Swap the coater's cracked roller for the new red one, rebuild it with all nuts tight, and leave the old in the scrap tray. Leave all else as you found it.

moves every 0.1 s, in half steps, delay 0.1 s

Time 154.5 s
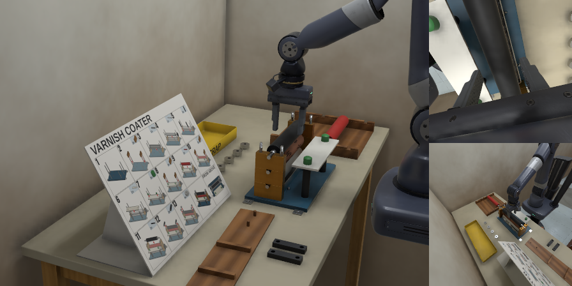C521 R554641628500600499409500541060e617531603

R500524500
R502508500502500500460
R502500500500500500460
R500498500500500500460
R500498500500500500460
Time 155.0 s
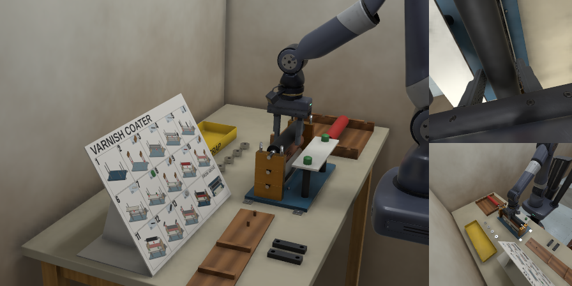C521 R554647628500600500409500541044e613532605

R502500500500500500490
R502500500500500500490
R502500500500500500490
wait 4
R502484500
R502466500
R500446500
R502434502
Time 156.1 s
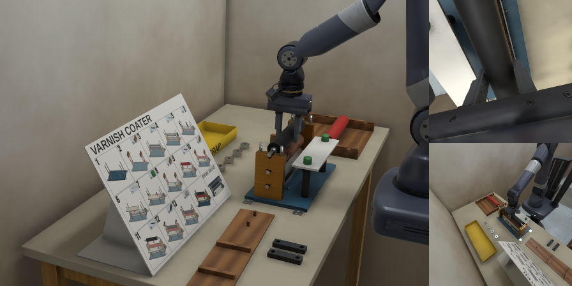C521 R554644628500600500409500541039e615531604

R506430513
R513436531
R525458562
R536478592
R543492610
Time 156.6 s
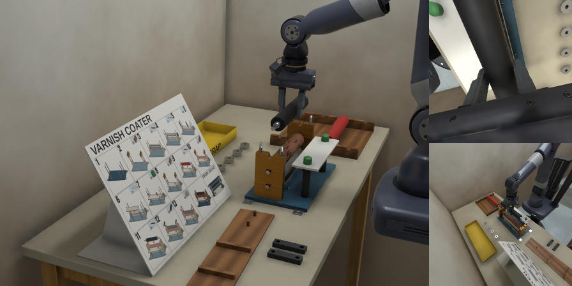C521 R558629638500600500409500541039e623529603

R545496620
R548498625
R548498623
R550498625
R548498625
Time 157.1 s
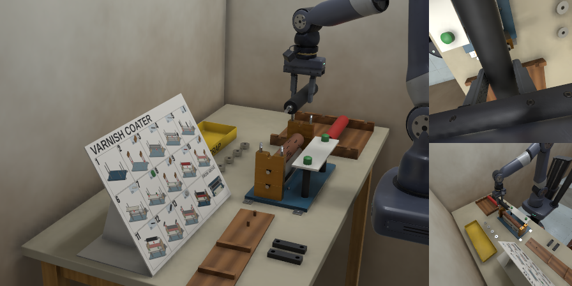C521 R570629670500600499409500541039e621532616

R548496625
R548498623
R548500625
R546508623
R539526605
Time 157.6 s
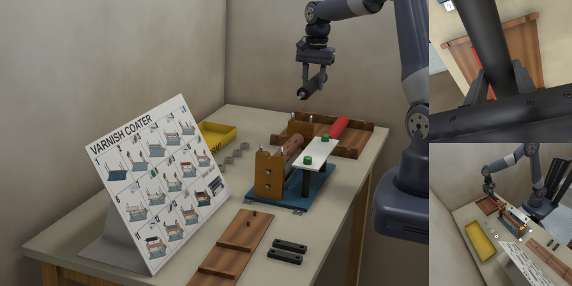C521 R582629701500600499409500541039e619538632

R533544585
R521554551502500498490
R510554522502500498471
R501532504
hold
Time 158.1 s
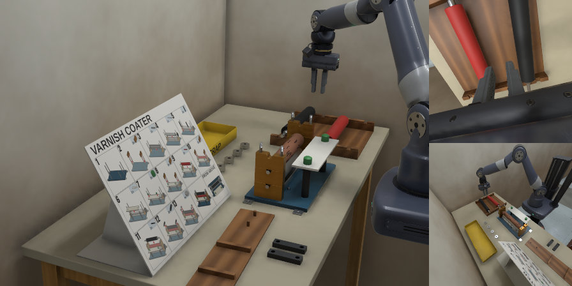C521 R589640719500600499409501541015e618548647

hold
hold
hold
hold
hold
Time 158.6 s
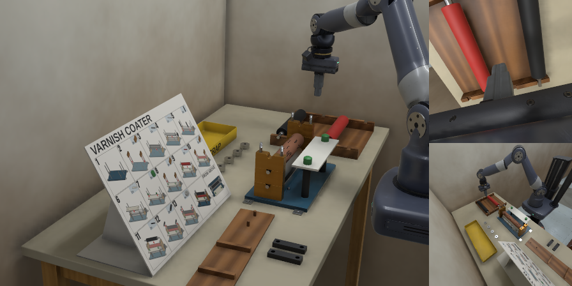C521 R589641720500600500409500541000e618548647

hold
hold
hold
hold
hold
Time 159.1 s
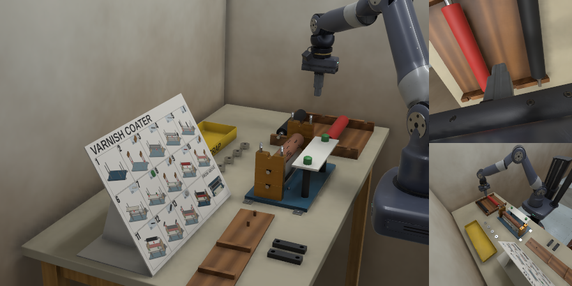C521 R589641719500600500409500541000e618548647

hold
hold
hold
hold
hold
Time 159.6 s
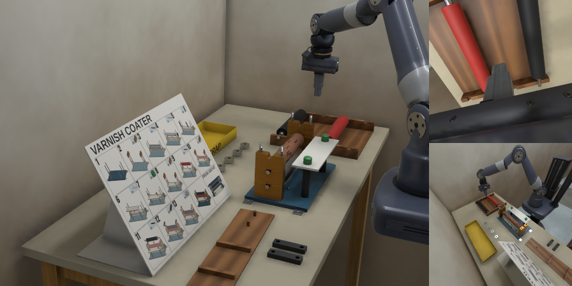C521 R589641719500600500409500541000e618548647

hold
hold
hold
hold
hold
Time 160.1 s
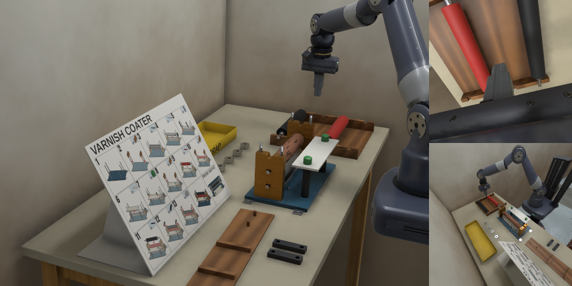C521 R589641719500600500409500541000e618548647

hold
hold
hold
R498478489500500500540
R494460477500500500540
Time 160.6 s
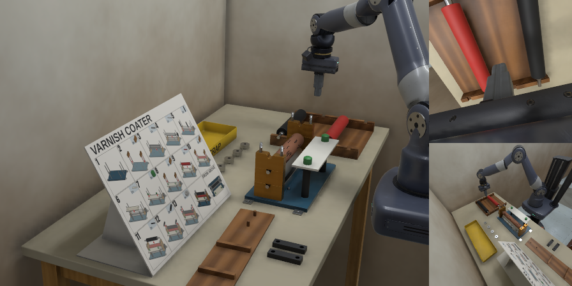C521 R589641719500600500409501541000e618547647

R486456455500500500540
R481464439500500500540
R478472431500500500540
R477480429500500500540
R475486428500500500540
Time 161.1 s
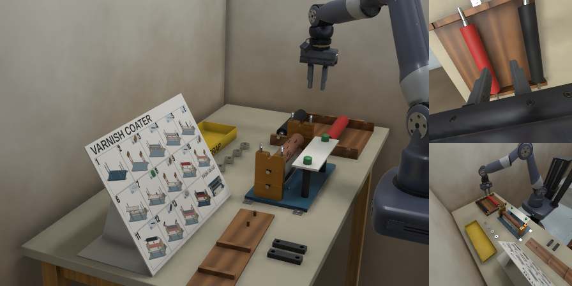C521 R585632707501600500409500541035e619541636

R475488426500500502540
R477490427498500502539
R477492429
R475496426
R475496426
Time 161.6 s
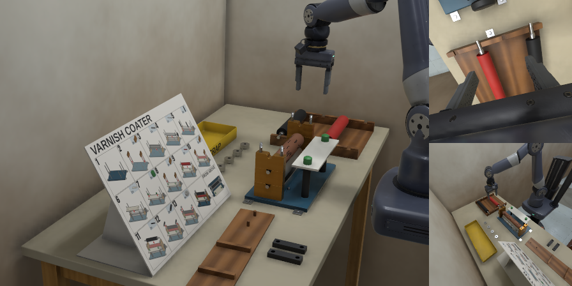C521 R578629688500600500409500541080e620534623

R475496426
R477498429
R477502427
R478508431
R480524441
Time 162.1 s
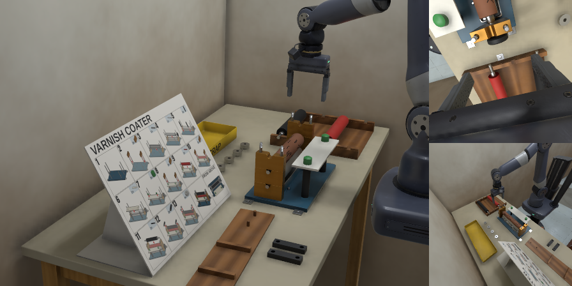C521 R571629668500600500409500541092e622531613

R485540459
R493546480
R499548494
R500548500
R500546500
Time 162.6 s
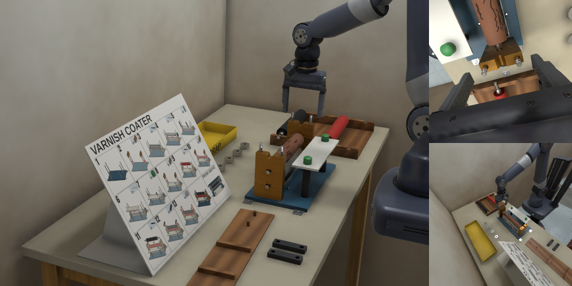C521 R568639659500600500409500541092e620531612

R502542500
R502534500
R502518500
R500504500
hold
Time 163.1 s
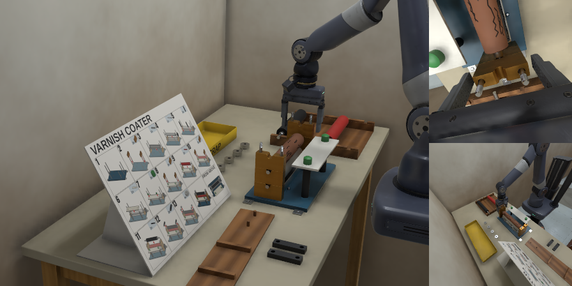C521 R568648659500600500409500541092e615534616

R500500500500500500460
R502500500500500500460
R502498500500500500460
R502498500500500500460
R500498500500500500490
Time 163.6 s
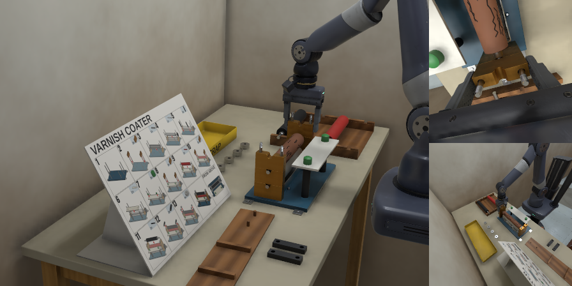C521 R568649659500600500409500541076e615534616

R500498500500500500490
R500498500500500500490
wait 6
R502498500
R502496500
hold
hold
R502472498
R502448498
R502434498
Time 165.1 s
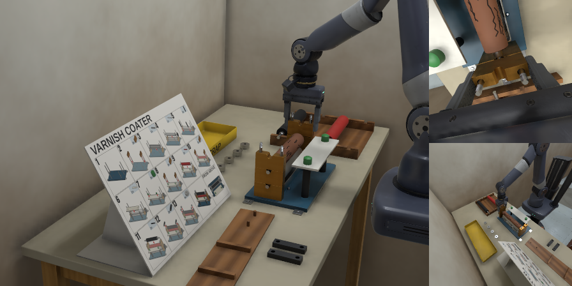C521 R568647659500600499409501541076e616533615

R502428500
R502426500
R501430496
R498442479
R496454458
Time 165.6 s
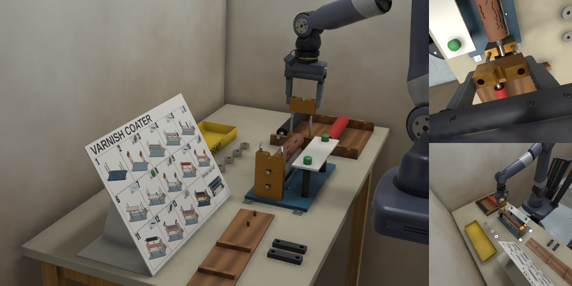C521 R568629659500600500409500541076e624530609

R490472425
R485486395
R482494379
R481498372
R482498368
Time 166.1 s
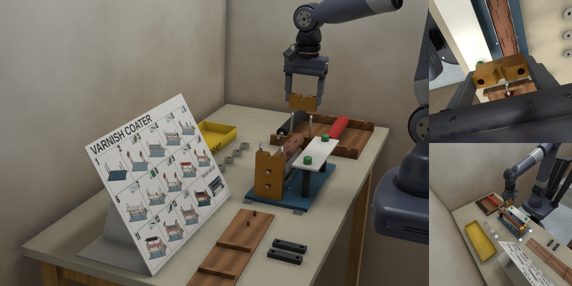C521 R565622637500600500409500541076e631528599

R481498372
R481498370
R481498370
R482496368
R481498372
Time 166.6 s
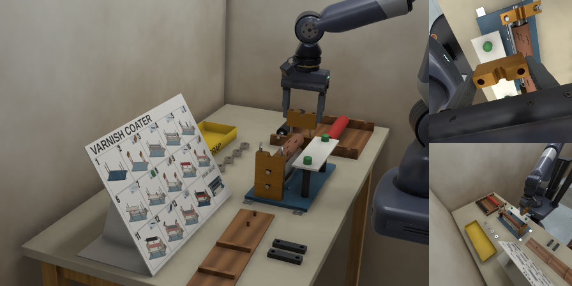C521 R559622601500600501409500541076e635527594

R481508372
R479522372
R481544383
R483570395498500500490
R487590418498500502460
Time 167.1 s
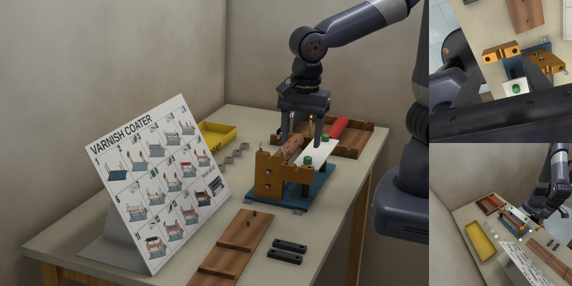C521 R554627568500600501409500541066e625529589

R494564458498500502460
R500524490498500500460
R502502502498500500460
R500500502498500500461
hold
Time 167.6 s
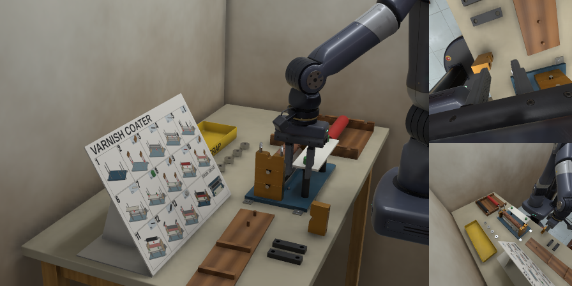C521 R552640557500600500409500541025e615531583

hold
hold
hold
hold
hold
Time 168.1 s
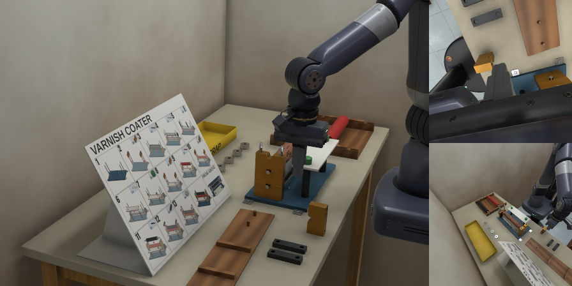C521 R552640557500600500409500541000e615531583

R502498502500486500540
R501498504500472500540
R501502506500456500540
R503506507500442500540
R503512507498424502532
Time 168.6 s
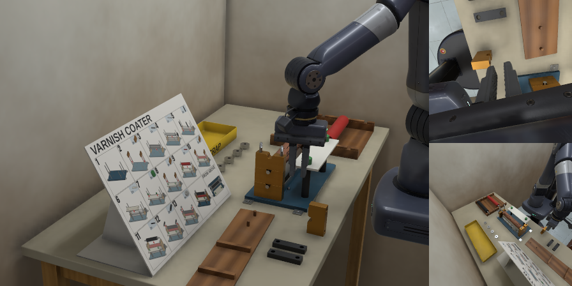C521 R552640558501600500401501517023e615531583

R502516509496412501500
R502524509490404498500
R505530507483404491500
R507534507477412483500
R511536508470422474500
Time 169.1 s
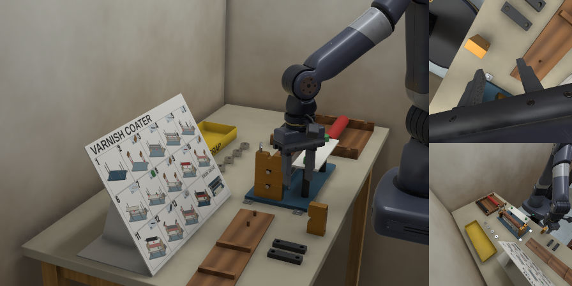C521 R553646559508599492421501439050e608534584

R513538507468438464500
R515538507470454456500
R515534507470472454500
R513528505474486454500
R511524504479494459500
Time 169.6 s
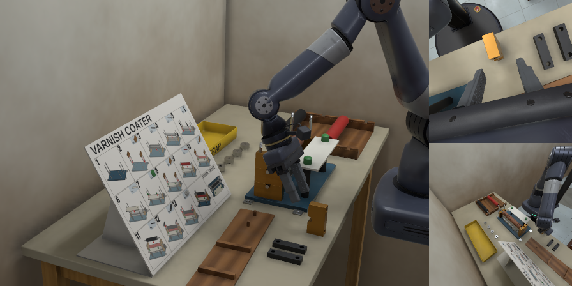C521 R556655560545586477454500411050e588544584

R509518504484500466500
R507512503488500475500
R506508503491500482500
R504504501
R504500503498500498500
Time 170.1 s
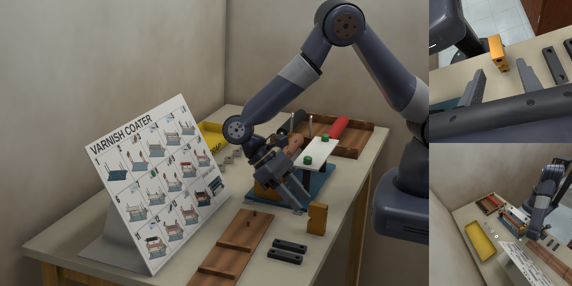C521 R557660561568565467456500410050e573557586

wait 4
R502500500
hold
R504500503
hold
hold
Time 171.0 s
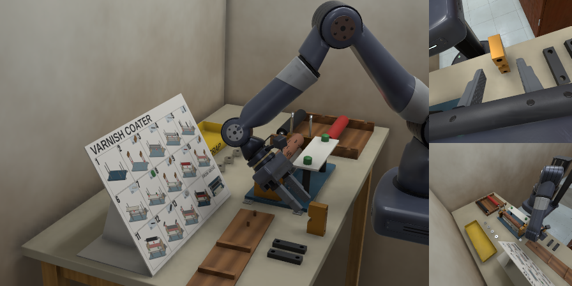C521 R558661561569564466456500410050e572558586

hold
R518514489
R536528480
R538530481
R532526484
R527522489
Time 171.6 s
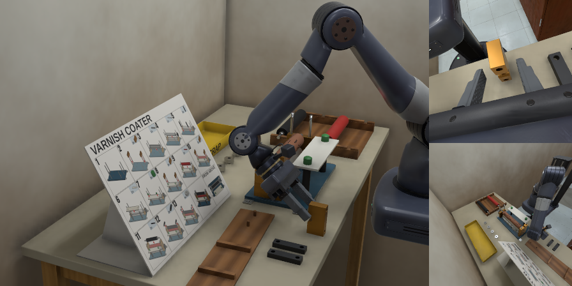C521 R563665558569564466456500410050e572558584

R522516492
R513508496
R504502499
hold
R502498500500500500460
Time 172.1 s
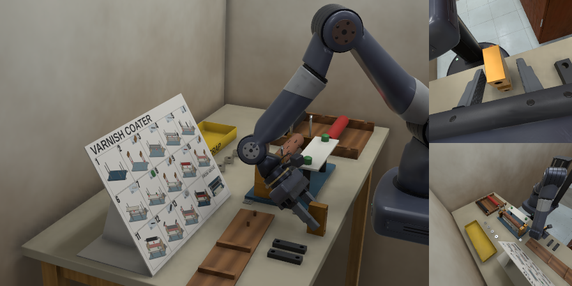C521 R567669556569564466456500410050e572559582

R502498502500500500460
R502498502500500500460
R502500502500500500461
hold
R502498500
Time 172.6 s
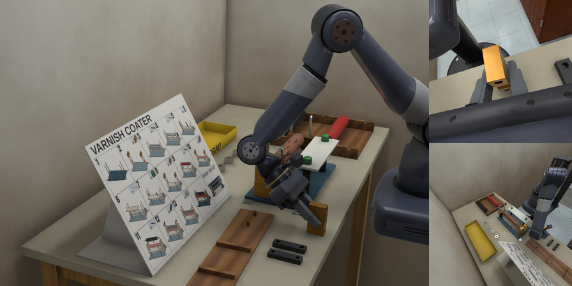C521 R567669556569564466456500410020e572559582

hold
hold
R502488500
R502480500500500502500
R499480504502500509500
R495486505509500518500
